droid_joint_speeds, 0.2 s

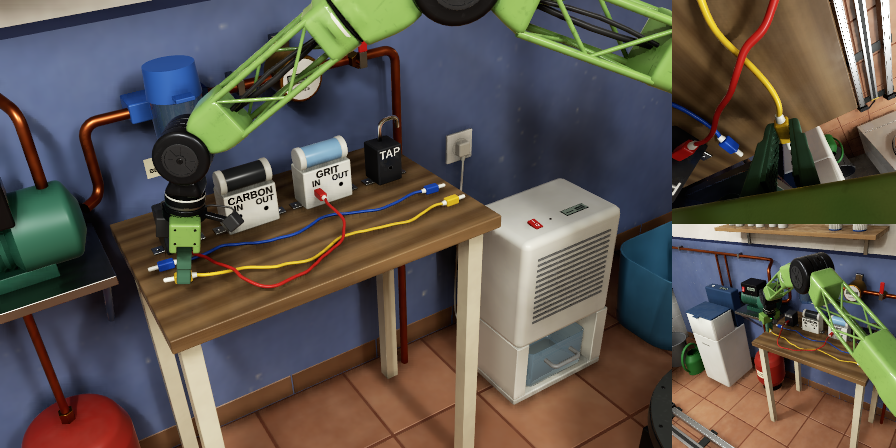R joints -11 61 64 3 43 -12, 1115 217 756, 19 7 -98, -36 93 0, 15. Torso joints 547. Base. Camera 655 1082 1407, 18 -84 -51, -98 -17 -8

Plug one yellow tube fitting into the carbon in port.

[0.00, -0.10, 0.07, -0.20, 0.01, 0.85, 1.00, 0.000, 0.000, 0.000, 0.00]
